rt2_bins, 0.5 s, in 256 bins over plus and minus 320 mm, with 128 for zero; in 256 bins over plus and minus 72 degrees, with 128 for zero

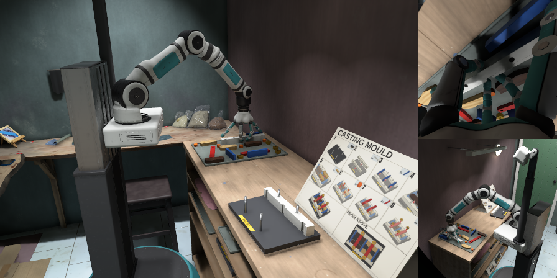R 577 344 34, 0 0 -100, 17 -98 0, 33, tips 0 -24 147, 113 -36 129, 15 20 147, -15 20 147, -110 -35 132. Base. Camera 295 -1234 584, 6 94 -33, 100 -7 -3

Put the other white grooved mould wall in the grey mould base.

0 128 128 128 128 128 128 237 128 131 127 127 128 128 126 126 127 129 126 127 128 128 128 128 128 128
